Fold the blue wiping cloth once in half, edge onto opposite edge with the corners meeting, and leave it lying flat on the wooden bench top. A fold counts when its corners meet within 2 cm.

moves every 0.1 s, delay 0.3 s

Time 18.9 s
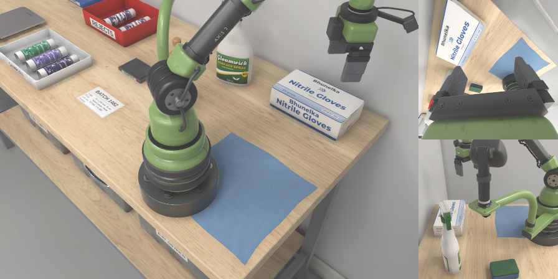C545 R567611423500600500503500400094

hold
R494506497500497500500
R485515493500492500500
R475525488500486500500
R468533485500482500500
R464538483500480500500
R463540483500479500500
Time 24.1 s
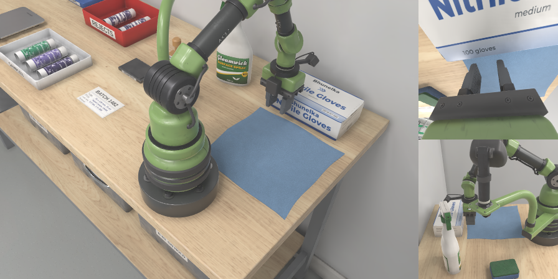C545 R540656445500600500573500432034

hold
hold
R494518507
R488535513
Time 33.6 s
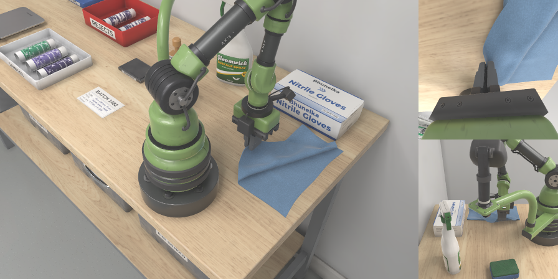C545 R523658411500600500573500432003

R518483455500524500500
R518498453500524500500
R518511455499524500500
R516523460499524500500
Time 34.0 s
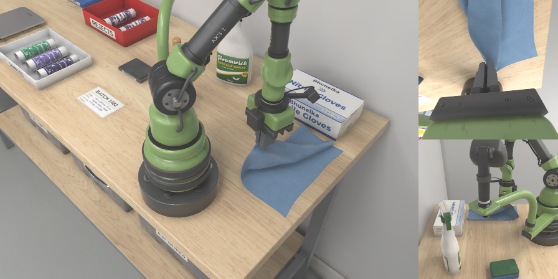C545 R528647400500600500552500415003

R513531466499524500500
R511535473500524500500
R509536479500524500500
R507533485500524500500
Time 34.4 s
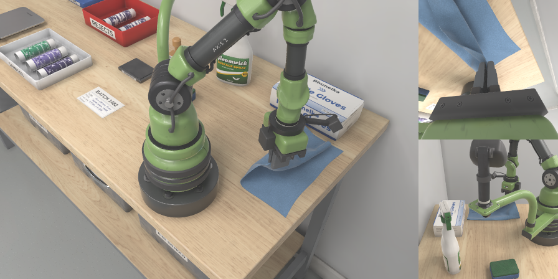C545 R534651386500600500528500404003

R504528489500522499500
R502519494500516499500
hold
hold
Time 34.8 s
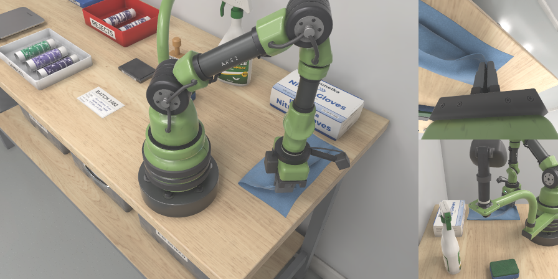C545 R537662379499600500502500400003

hold
hold
R500500500500500500539
hold
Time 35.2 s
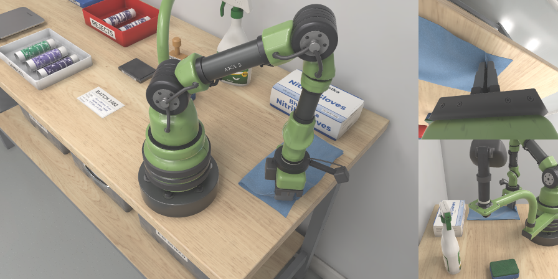C545 R537666378500600500491500400003

hold
hold
hold
R500502497
R499504493
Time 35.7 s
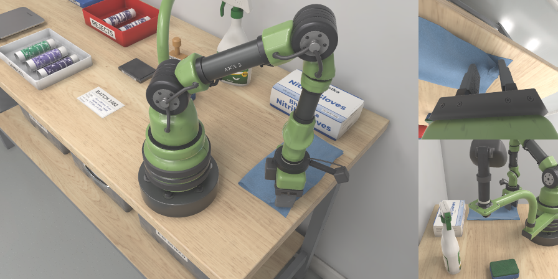C545 R537666378500600500491500400042

R498504486
R498502480
R498500477
R498499476
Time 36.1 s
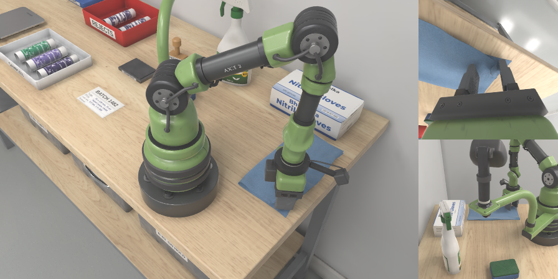C545 R537666377500600500491500400042

R498499478
R498500481
R499502486
R499504490
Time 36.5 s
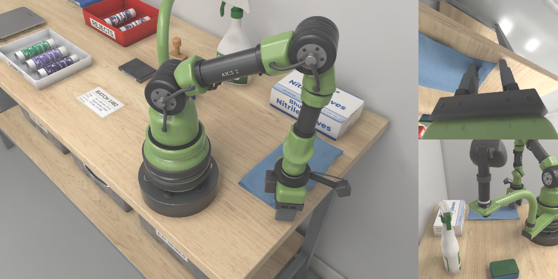C545 R536667369500600500491500400042

R500504493
R500503496
R500499498
R500493499500499500500
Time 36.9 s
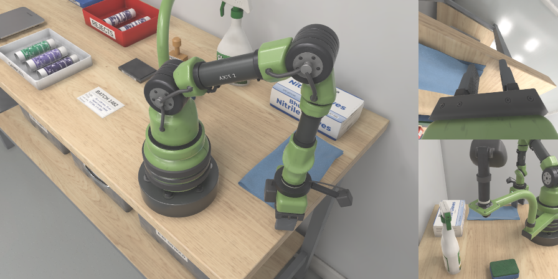C545 R536667365500600500491500400042

R500486500500495500500
R500480501500489500515
R500473502500483500500
R501469503500479500525
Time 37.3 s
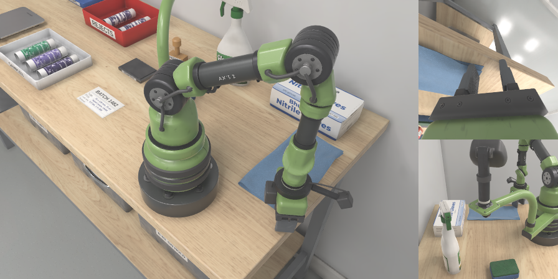C545 R536667364500600500491500400042

R501466505500477500500
R501466507500476500519
R501465508500475500500
R500466509500475501500
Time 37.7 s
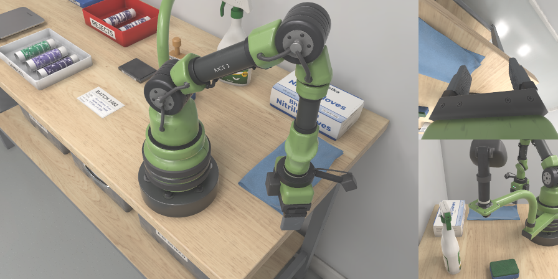C545 R536658364500600500510500400074

R501469509500477501500
R501474509500481500500
R501483507501487500500
hold
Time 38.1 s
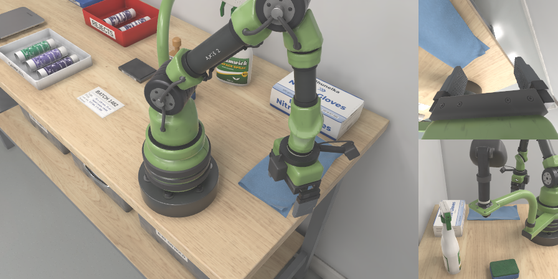C545 R536647367500600500537500407093

hold
R500500500500500500500
hold
hold
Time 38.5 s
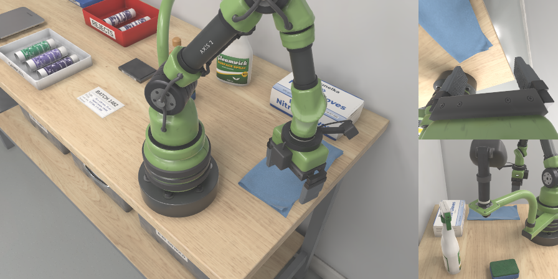C545 R536641369500600500550500413093

R500500500
hold
hold
hold
hold
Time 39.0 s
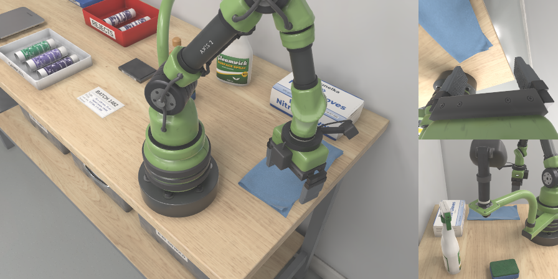C545 R536641369500600500550500413093

hold
hold
hold
hold
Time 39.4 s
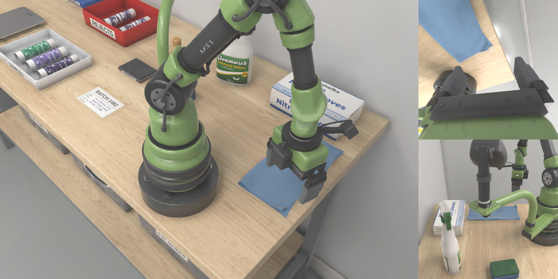C545 R536641369500600500549500413093

hold
hold
hold
hold
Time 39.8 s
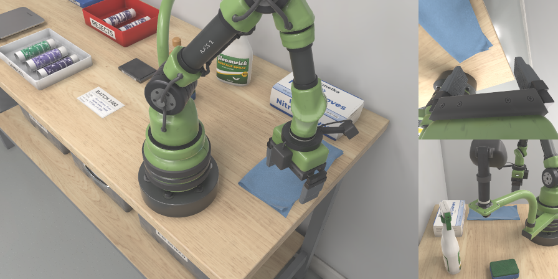C545 R536641369500600500549500413093

done
